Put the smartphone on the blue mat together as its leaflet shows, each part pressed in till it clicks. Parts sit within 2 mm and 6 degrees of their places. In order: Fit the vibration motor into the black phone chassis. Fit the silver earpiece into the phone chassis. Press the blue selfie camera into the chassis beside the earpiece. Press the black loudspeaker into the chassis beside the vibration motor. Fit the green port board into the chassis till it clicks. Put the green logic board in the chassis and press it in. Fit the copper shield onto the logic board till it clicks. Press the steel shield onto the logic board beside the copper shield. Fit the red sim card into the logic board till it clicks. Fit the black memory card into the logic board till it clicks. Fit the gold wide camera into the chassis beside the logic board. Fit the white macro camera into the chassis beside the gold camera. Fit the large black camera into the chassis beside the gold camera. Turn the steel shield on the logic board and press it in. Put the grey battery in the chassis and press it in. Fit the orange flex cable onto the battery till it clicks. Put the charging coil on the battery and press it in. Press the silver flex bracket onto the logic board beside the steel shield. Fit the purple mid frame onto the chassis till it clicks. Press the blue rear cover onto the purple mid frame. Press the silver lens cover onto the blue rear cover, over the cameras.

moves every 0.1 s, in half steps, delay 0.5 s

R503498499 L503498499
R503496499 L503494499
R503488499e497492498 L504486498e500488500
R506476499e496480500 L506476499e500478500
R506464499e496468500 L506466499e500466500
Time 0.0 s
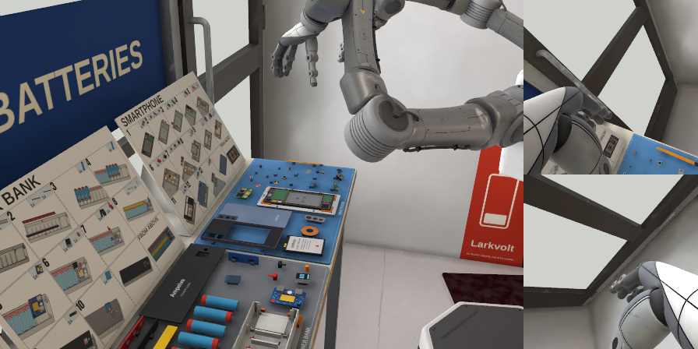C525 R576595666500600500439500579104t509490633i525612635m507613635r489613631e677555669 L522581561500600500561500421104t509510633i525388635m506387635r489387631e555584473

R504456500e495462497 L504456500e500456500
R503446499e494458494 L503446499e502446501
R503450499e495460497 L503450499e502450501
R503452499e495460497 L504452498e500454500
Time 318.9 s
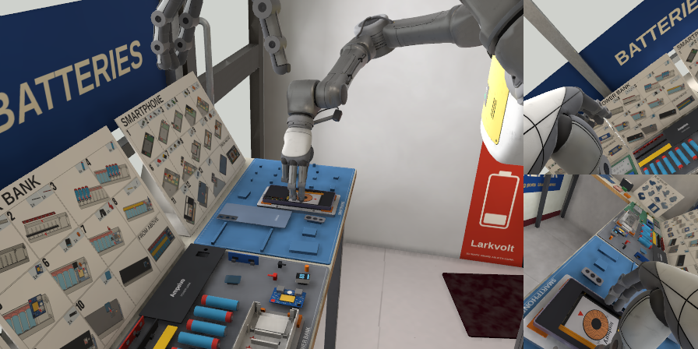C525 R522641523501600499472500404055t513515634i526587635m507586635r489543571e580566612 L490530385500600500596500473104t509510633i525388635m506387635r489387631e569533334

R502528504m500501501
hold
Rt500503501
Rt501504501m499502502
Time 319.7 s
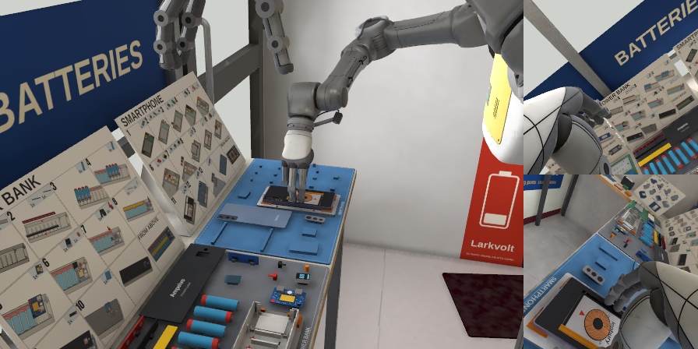C525 R522642522501600500472501404056t512513633i526586635m507585635r489543572e580567611 L490530385500600500596500473104t509510633i525388635m506387635r489387631e569533334

R502512504i500507500m500508501
R503506502
R500494500t499495501i500510500m500511501
R493484496t498490501i500514500m500514501
R474482485t498489500i500515499m500515500
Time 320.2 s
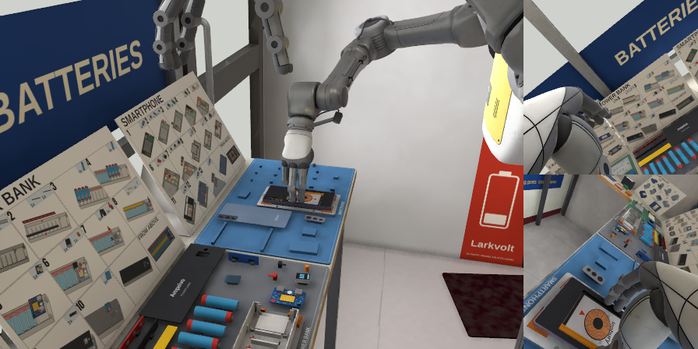C525 R522642522501600501472501404057t513514634i525587635m506587635r489543572e580567611 L490530385500600500596500473104t509510633i525388635m506387635r489387631e569533334

R453486477t499494499i500503499m500503499e457492467
R435492468i500497500m500497499e444492454
R424496463m500494500e440500445
R420498462499498502500
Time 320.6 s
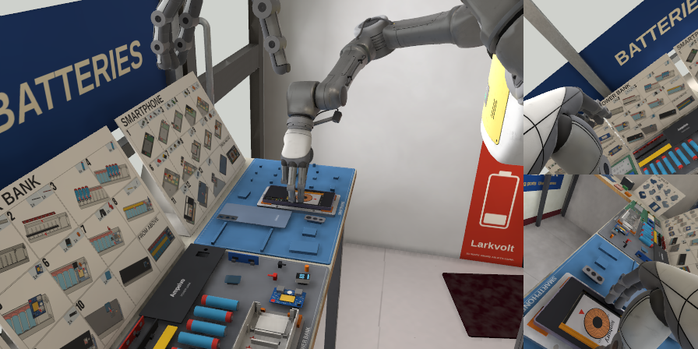C525 R521641522502600500472500404071t512510635i526597636m507597636r489543572e580566611 L490530385500600500596500473104t509510633i525388635m506387635r489387631e569533334

R421498464i500499500
R429498466
R442498472
R458502480
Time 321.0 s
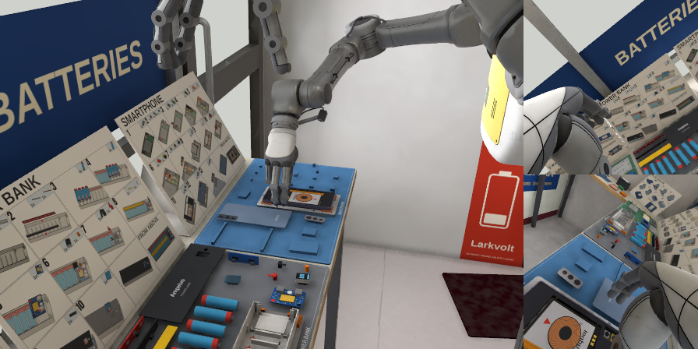C525 R510639517502600499472500404080t511504634i525599635m507600635r489543572e572565606 L490530385500600500596500473104t509510633i525388635m506387635r489387631e569533334

R471506486
R485504493
hold
R503498502500500500500
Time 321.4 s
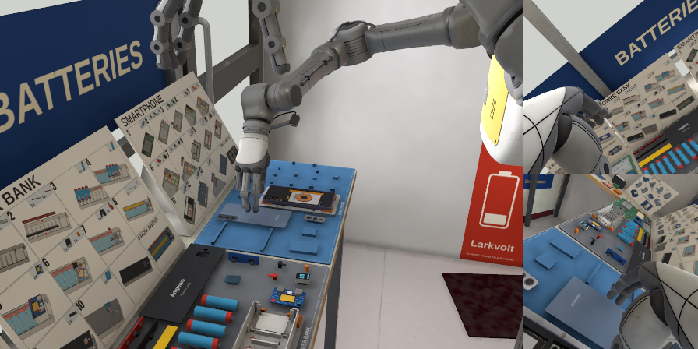C525 R494640509502600499473499404078t511504634i525598635m507598636r489543572e561566593 L490530385500600500596500473104t509510633i525388635m506387635r489387631e569533334

hold
hold
R502510501
R502520501499500502500
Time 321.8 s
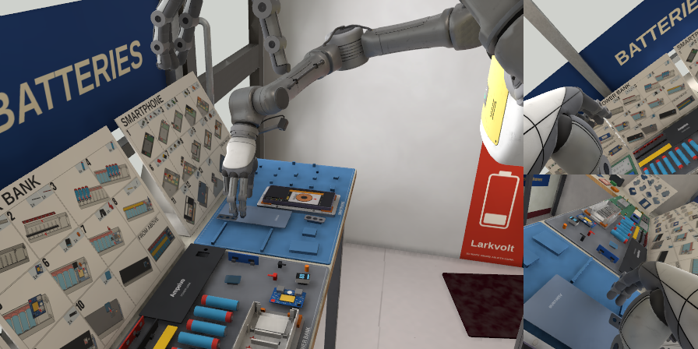C525 R488641506502600499473499404078t511504634i525598635m507598636r489543572e557568586 L490530385500600500596500473104t509510633i525388635m506387635r489387631e569533334

R503520502
R504512500
R504510500
R502508501
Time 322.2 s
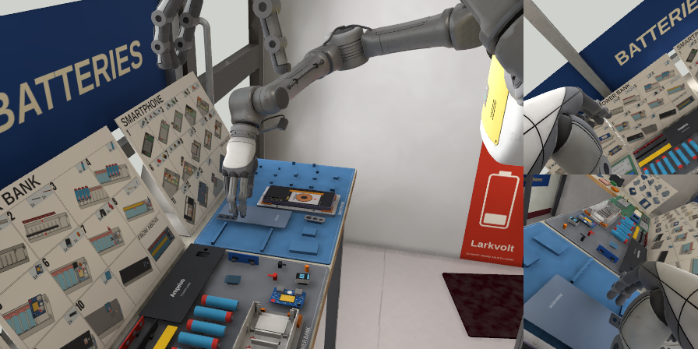C525 R488641506502600499473499404078t511504634i525598635m507598636r489543572e557568586 L490530385500600500596500473104t509510633i525388635m506387635r489387631e569533334

hold
hold
R503498502
Rt501505500i500496500m500497499
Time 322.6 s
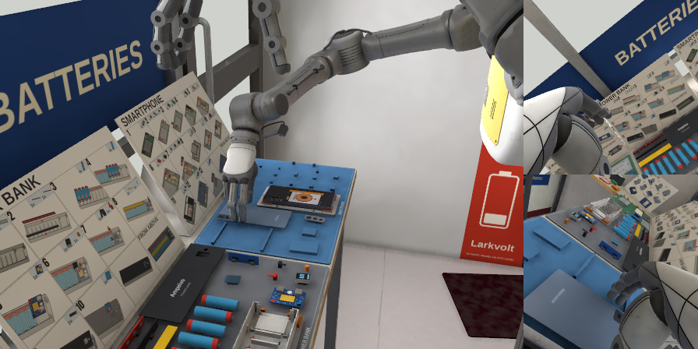C525 R488645506501600498473499404078t511504634i525598635m507598636r489543572e557570585 L490530385500600500596500473104t509510633i525388635m506387635r489387631e569533334

Rt501508500i500492500m500493499
Rt502511500i500489500m500490500
Rt500501500i500499500m500489500
Rt500505500i500498500m500498500r500500499
Rt500509500i500497500m500497500r500500497
Rt501510500i500495500
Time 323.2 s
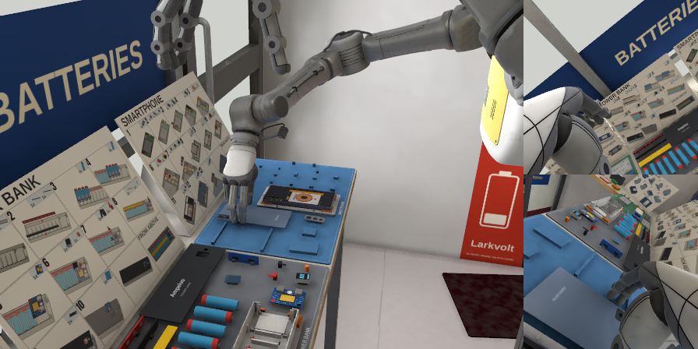C525 R488646506501600498473499404076t511505634i525597635m507597635r489543572e557571585 L490530385500600500596500473104t509510633i525388635m506387635r489387631e569533334

Rt500508500r500500497
Rt500506500r500500497
Rt500505500r500500497
R504500500t500505500r500500497
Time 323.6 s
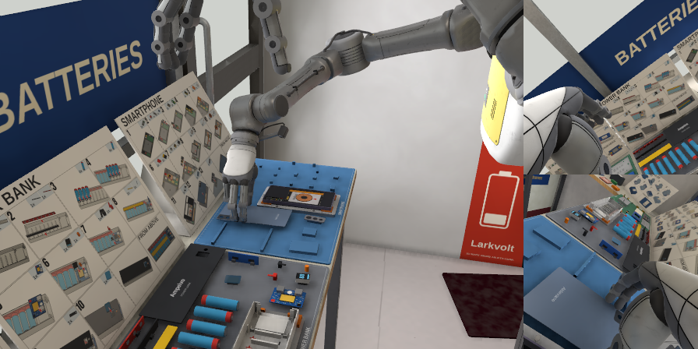C525 R488645506501600498473499404064t512510634i526591635m507589635r489543571e557571585 L490530385500600500596500473104t509510633i525388635m506387635r489387631e569533334

R504498500
R503496502t500505499r500501497
R502494501
R502492501
